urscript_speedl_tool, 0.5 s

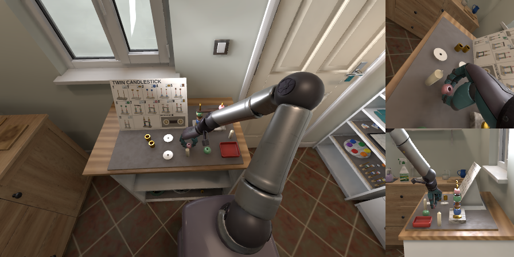R -20 709 443, 0 100 0, -99 0 12, 23, tips 15 28 124, 24 66 125, 6 66 125, -10 43 56, -22 42 51. Base. Head -4 52. Camera 753, 0 78 62, 100 0 0

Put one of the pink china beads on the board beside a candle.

speedl(in_tool([0.001, 0.001, 0.014, 0.00, 0.00, 0.00]), a=5)
rq_move(233)
set_thumb([0.000, 0.000, 0.000])
set_index([0.000, 0.000, 0.000])
set_middle([0.000, 0.000, 0.000])
set_ring([0.000, 0.000, 0.000])
set_little([0.000, 0.000, 0.000])
set_base([0.000, 0.000, 0.000])
set_head([0.00, 0.00])
